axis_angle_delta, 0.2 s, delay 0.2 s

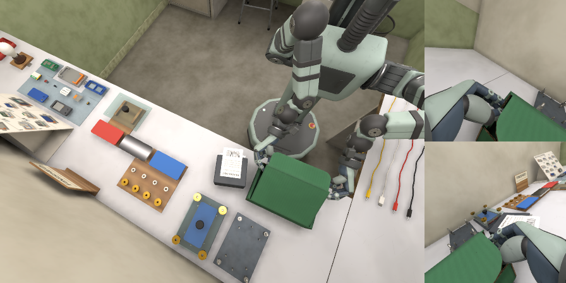R 545 -111 109, 78 47 -42, 46 -88 -14, 3, tips 12 32 105, 22 49 107, 5 46 106, -8 37 47. L 558 100 110, 68 -59 -42, -60 -79 14, 3, tips 12 -29 105, 21 -44 106, 5 -45 106, -9 -36 47. Base. Camera 740 -191 809, -29 -18 -94, -39 92 -6

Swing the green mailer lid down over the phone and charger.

right position: -0.1 0.3 -0.1; rotation: 0.06 -0.16 0.99 1.0; gripper: 0.0; thumb: 0.0 1.7 -0.7; index: -0.3 -1.2 -0.4; middle: 0.0 -0.8 -0.4; ring: 0.0 0.0 0.0
left position: -0.2 -0.3 -0.3; rotation: 0.03 -0.15 -0.99 0.6; gripper: 0.0; thumb: 0.2 -1.0 -0.3; index: -0.2 0.6 -0.2; middle: 0.0 0.2 -0.1; ring: 0.0 0.0 0.0
base: 0.0 0.0 0.0
